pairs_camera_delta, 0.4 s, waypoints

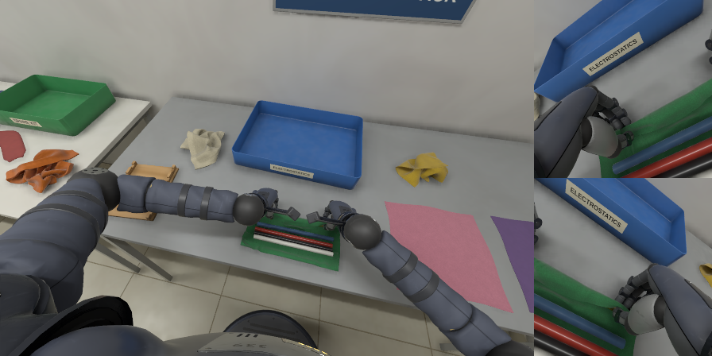R 187 143 677, -12 58 80, 22 -78 59, 5, tips 16 38 123, 20 58 124, 4 59 124, -13 57 123, -27 57 109. L 17 113 701, 12 62 77, -22 78 -59, 8, tips 15 -36 123, 21 -58 124, 4 -61 125, -13 -59 122, -28 -59 109. Base. Head 10 52. Camera 642, 0 -62 -79

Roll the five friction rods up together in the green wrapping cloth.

R: position x=+6 y=-18 z=+15 rotation rx=-0.5 ry=+0.1 rz=-0.3 grip=-3 thumb thumb_x=+0 thumb_y=+2 thumb_z=-1 index index_x=+0 index_y=+1 index_z=+1 middle middle_x=+0 middle_y=+0 middle_z=+0 ring ring_x=+0 ring_y=-2 ring_z=-1 little little_x=+0 little_y=+0 little_z=+0 | L: position x=+5 y=-18 z=+15 rotation rx=-1.4 ry=-0.1 rz=+0.2 grip=-8 thumb thumb_x=+1 thumb_y=-5 thumb_z=-2 index index_x=+0 index_y=+1 index_z=+0 middle middle_x=+0 middle_y=+1 middle_z=+0 ring ring_x=+0 ring_y=+3 ring_z=-1 little little_x=+0 little_y=+0 little_z=+0 | base forward=+1 left=+0 turn_left=+0.0 | head pan=+0.1 tilt=+0.0
